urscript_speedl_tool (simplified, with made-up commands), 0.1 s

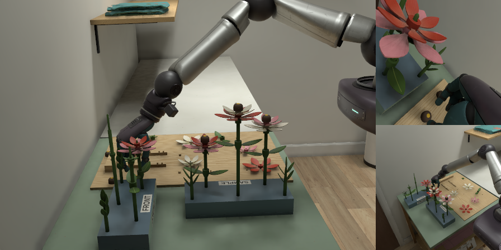R -163 479 1037, 0 100 0, -93 0 -35, 16, tips 15 25 124, 15 68 125, 7 44 74, -10 41 66, -21 39 60. Base. Camera 532, -1 33 94, 100 4 0

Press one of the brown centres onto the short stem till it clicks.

speedl(in_tool([-0.004, 0.001, 0.080, -0.06, 0.01, 0.04]), a=5)
rq_move(213)
set_thumb([0.000, 0.000, 0.000])
set_index([0.000, 0.000, 0.000])
set_middle([0.000, 0.000, 0.000])
set_ring([0.000, 0.000, 0.000])
set_little([0.000, 0.000, 0.000])
set_base([0.000, 0.000, 0.00])
